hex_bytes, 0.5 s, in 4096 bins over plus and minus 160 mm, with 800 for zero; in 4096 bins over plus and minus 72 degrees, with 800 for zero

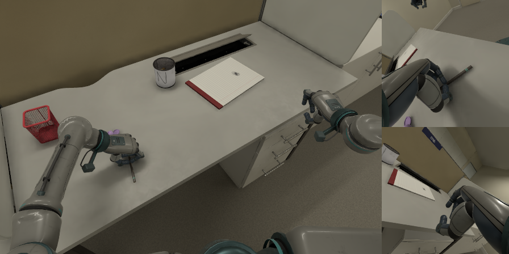R 373 524 496, -7 86 50, -13 -51 85, 8, tips 17 28 104, 18 67 105, 7 36 87, -8 31 78, -18 32 71. L -192 660 375, -1 100 1, -93 0 -36, 0, tips 18 -37 103, 20 -52 102, 7 -32 76, -8 -28 69, -17 -30 61. Camera 654, 1 78 63, 100 -1 0

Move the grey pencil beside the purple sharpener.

800800800800800800E8F8008008008008008008008008008008008008008008007FE802796800800800FFF8008008008008008008007FD7ED8037EE7E47F77F67EF
